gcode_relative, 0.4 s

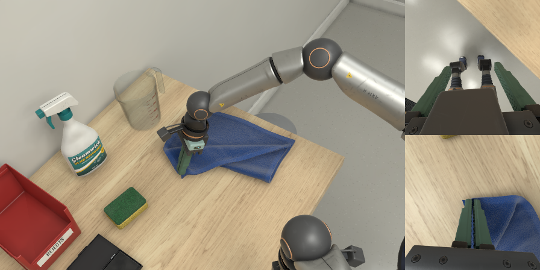R 579 -467 20, 33 6 -94, 20 -98 1, 3. L 409 -43 170, 0 0 -100, 0 -100 0, 80. Camera 542 201 963, -3 -63 -77, -98 16 -9

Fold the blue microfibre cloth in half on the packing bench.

T1 G91 G1 X-10.9 Y-36.3 Z50.3 A-1.1 B-0.9 C-8.4 S5.1
